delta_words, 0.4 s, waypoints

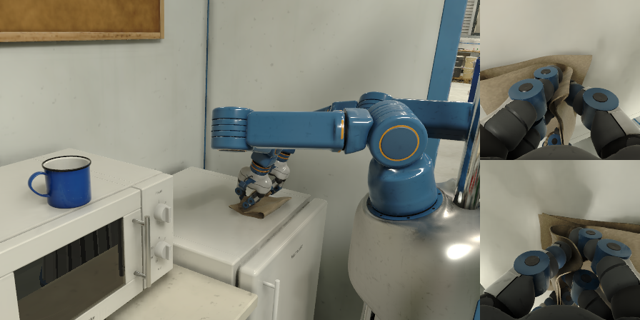R 108 532 1359, -34 94 9, 81 34 -48, 0, tips 0 1 113, 15 19 120, -22 8 119. L 48 534 1251, -25 94 23, -84 -33 44, 0, tips 0 9 116, 18 -6 119, -15 -10 120. Camera 1426, 1 31 95, 100 -5 0

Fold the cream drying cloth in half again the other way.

R right 1 up 18 near 1 open 1t500505495i500496499m507488494 L right 1 up 18 near 1t500490493i497507497m500510495
